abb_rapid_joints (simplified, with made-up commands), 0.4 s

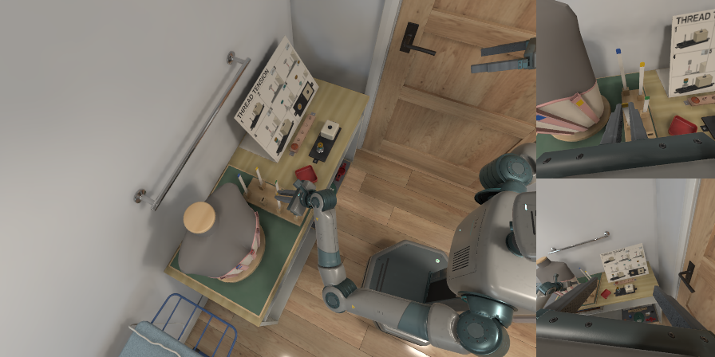R joints 98 134 -38 129 -59 77 34, 232 -557 631, 87 -2 -50, -24 -89 -38, 128. L joints 54 4 -52 94 12 -92 47, 765 -42 263, 72 -9 -68, -12 -99 0, 14. Torso joints 853. Base. Camera 491 353 1571, 24 -32 -92, -93 -35 -13
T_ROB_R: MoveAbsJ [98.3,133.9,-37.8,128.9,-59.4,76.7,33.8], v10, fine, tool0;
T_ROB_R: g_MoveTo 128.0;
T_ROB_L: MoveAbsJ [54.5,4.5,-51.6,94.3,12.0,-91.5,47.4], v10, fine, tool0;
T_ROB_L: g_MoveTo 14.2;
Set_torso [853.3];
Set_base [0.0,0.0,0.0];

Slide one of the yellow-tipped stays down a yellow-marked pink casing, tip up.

T_ROB_L: MoveAbsJ [55.9,4.5,-51.5,95.0,13.3,-92.9,47.6], v20, fine, tool0;
T_ROB_L: g_MoveTo 0.1;
Set_base [0.0,0.1,0.0];
